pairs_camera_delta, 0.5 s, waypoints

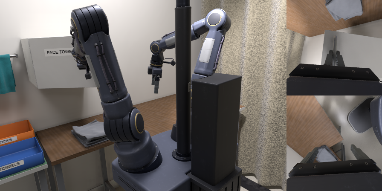R 64 -47 1224, -6 91 41, 7 42 -91, 110. L -255 -131 1149, 3 26 96, -100 5 2, 12. Base. Camera 665, -6 -96 -28

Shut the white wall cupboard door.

R: position x=+0 y=+0 z=+0 rotation rx=+0.0 ry=+0.0 rz=+0.1 | L: position x=+7 y=-10 z=+32 rotation rx=+0.2 ry=-0.1 rz=-0.2 grip=-3 | base forward=+0 left=+0 turn_left=+0.0
